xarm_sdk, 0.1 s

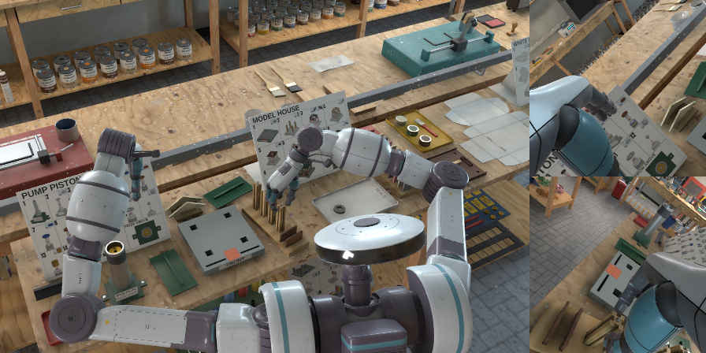R 661 83 139, 0 0 -100, -41 91 0, 18, tips 21 32 153, 23 85 155, 8 55 93. L 661 540 304, 0 0 -100, -100 0 0, 119, tips 22 14 152, 30 -130 154, 6 -130 154. Camera -663 388 1449, 74 -14 -66, -16 -99 3
right.set_servo_cartesian([660.8, 82.7, 138.9, -179.7, -0.1, -156.0])
right.set_gripper_position(126)
right.move_thumb(21.3, 31.5, 153.2)
right.move_index(22.6, 84.5, 154.6)
right.move_middle(8.3, 54.5, 93.1)
left.set_servo_cartesian([660.9, 540.0, 304.0, 180.0, 0.0, -90.0])
left.set_gripper_position(850)
left.move_thumb(21.5, 13.7, 151.9)
left.move_index(29.9, -129.7, 153.6)
left.move_middle(5.8, -130.2, 154.5)

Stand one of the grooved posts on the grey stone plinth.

right.set_servo_cartesian([660.8, 82.7, 126.9, -179.8, 0.0, -156.0])
right.set_gripper_position(89)
right.move_thumb(21.3, 35.5, 153.2)
right.move_index(22.6, 80.5, 154.6)
right.move_middle(8.2, 54.6, 93.3)
left.set_servo_cartesian([660.9, 540.4, 303.7, 180.0, 0.0, -90.0])
